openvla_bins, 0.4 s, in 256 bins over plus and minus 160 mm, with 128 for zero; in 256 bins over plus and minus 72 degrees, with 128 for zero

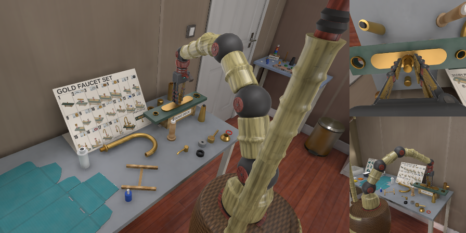R 23 -108 1330, -9 82 57, -74 33 -58, 35. Base. Camera 818, 9 -81 -57

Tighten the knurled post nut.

129 128 128 128 130 129 97 128 128 128
